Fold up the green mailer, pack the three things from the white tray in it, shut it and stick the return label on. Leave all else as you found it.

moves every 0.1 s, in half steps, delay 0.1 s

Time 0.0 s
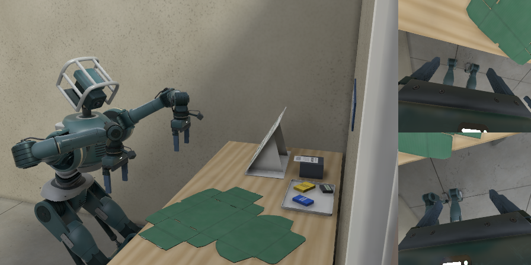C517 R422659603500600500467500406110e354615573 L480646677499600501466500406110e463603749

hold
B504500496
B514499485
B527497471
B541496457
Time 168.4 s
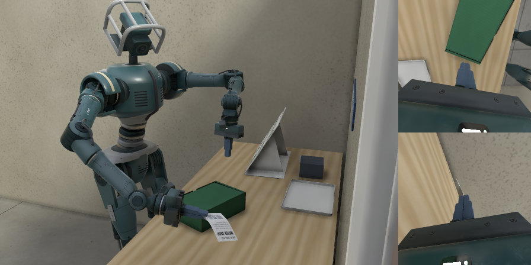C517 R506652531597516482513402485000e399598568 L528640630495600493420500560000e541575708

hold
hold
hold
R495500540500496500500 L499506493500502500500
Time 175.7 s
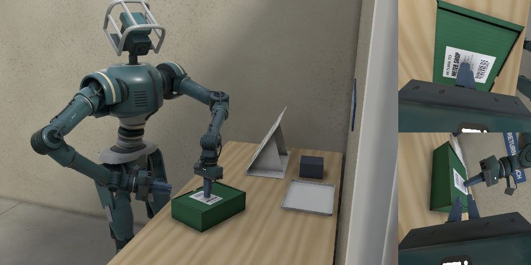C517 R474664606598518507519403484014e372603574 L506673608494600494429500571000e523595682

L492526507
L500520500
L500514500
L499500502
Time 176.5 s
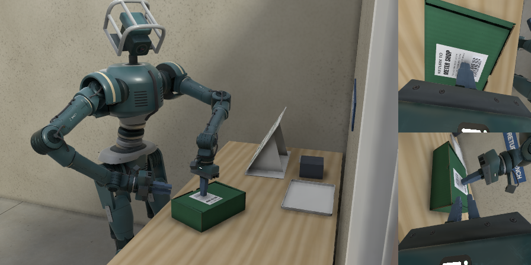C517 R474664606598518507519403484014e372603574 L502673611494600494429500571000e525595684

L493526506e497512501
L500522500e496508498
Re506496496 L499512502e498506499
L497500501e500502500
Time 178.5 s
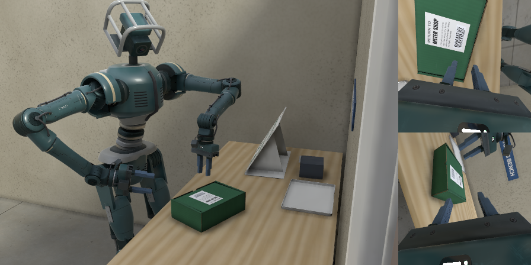C517 R456655600598519507520403484060e356587578 L505658633494600493429500571039e539582703

R500500500 L548464592
L537472572
L521484541
L509496515
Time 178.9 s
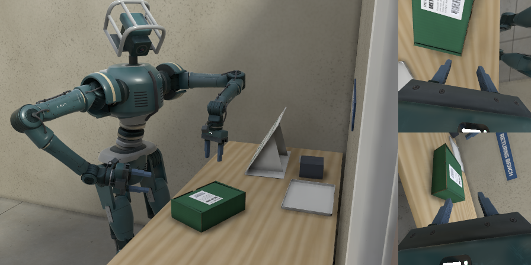C517 R454654600598519507520403484060e355586579 L515650653494600493429501571060e545577725

hold
hold
hold
hold
hold
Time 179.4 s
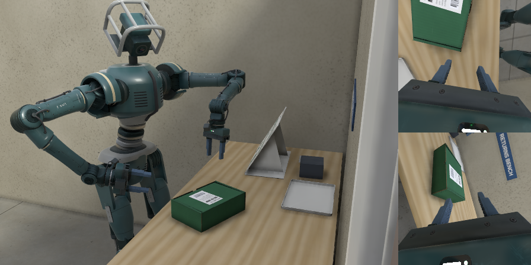C517 R454654600598519507520403484060e355586579 L516649654494600494429500571060e545577727

R497500501
hold
hold
hold
hold
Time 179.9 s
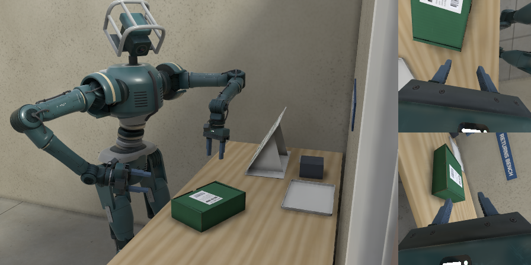C517 R454654600598519507520403484060e355586579 L516649654494600494429500571060e545577727

hold
hold
hold
hold
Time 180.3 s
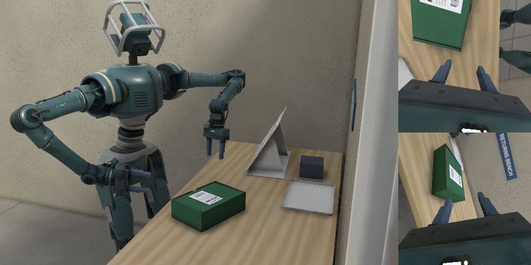C517 R454654600598519507520403484060e355586579 L516649654494600494429500571060e545577727

hold
hold
hold
hold
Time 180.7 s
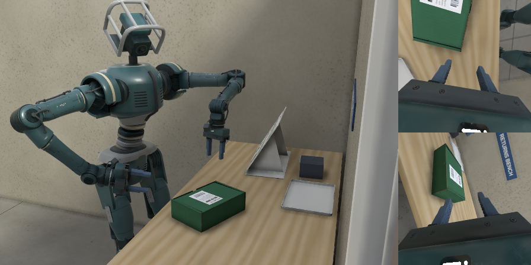C517 R454654600598519507520403484060e355586579 L516649654494600494429500571060e545577727

done
